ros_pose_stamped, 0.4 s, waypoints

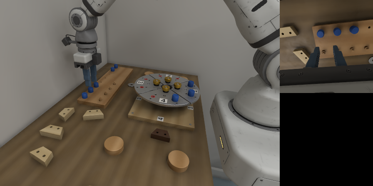R 639 -44 92, -1 0 -100, -3 -100 0, 32. Base. Camera 334 476 388, 17 -84 -51, -97 -23 6
pose: {position: {x: 0.6387, y: -0.0443, z: 0.0922}, orientation: {x: 1.000, y: -0.017, z: -0.006, w: 0.000}}
gripper: {position: 0.0323}
base: {forward: 0.0000, left: 0.0000, turn_left: 0.000}

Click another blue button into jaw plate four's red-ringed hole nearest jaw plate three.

pose: {position: {x: 0.6661, y: -0.0311, z: 0.0663}, orientation: {x: 1.000, y: -0.006, z: -0.001, w: 0.001}}
base: {forward: 0.0001, left: 0.0000, turn_left: 0.000}
